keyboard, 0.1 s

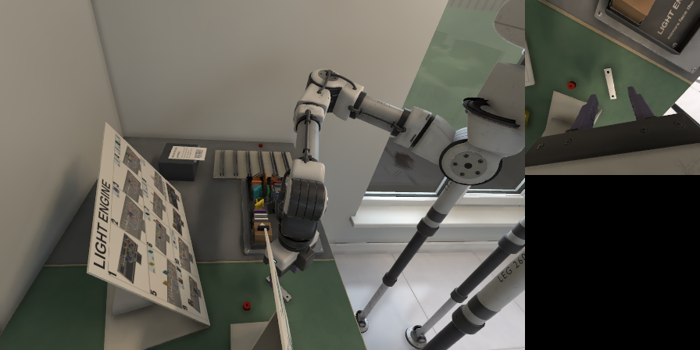R 100 528 344, -1 100 -1, 71 1 70, 53. Base. Camera 1389, 6 60 80, 100 -10 0

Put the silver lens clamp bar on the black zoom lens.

> a1 f4 e1
